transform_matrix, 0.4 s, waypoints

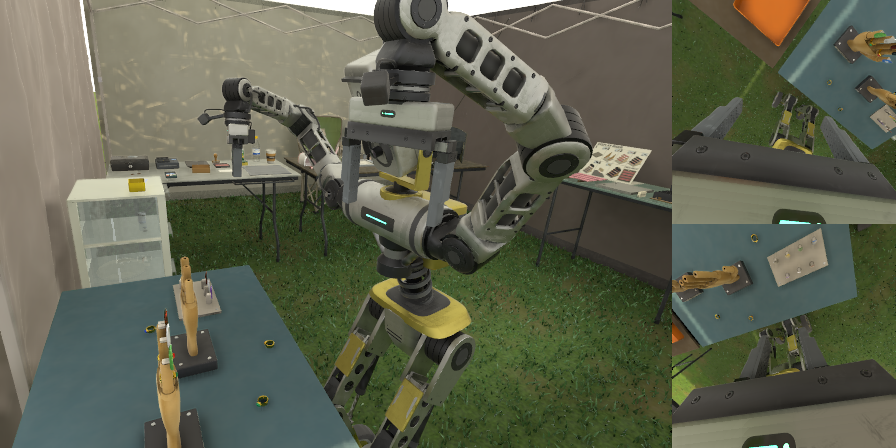R 329 -326 377, 10 14 -98, -30 -94 -17, 40. L 390 330 478, 0 0 -100, 28 -96 0, 110. Base. Camera 716 672 612, -55 -76 -33, -82 57 5
right matrix: 0.950 -0.299 0.096 0.329 -0.310 -0.940 0.144 -0.326 0.047 -0.167 -0.985 0.377; gripper: 0.040
left matrix: 0.961 0.278 0.003 0.390 0.278 -0.961 -0.002 0.330 0.003 0.003 -1.000 0.478; gripper: 0.110
base: 0.000 0.000 0.000

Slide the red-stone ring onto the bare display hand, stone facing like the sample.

right matrix: 0.917 -0.382 0.117 0.319 -0.399 -0.875 0.274 -0.355 -0.002 -0.298 -0.954 0.328
left matrix: 0.961 0.278 0.004 0.389 0.278 -0.961 -0.001 0.330 0.003 0.002 -1.000 0.478
